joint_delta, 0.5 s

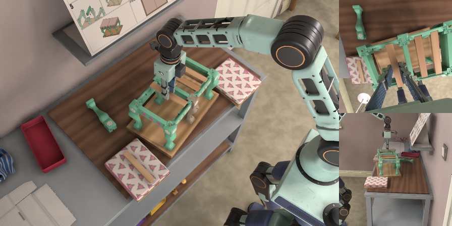R joints -10 33 -6 88 4 59 2, 572 52 998, 1 1 -100, -1 -100 -1, 22. Torso joints 369. Base. Camera 200 617 1966, 28 -44 -85, -82 -57 2

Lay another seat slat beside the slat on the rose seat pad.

R397478501515496507662478 B500500500
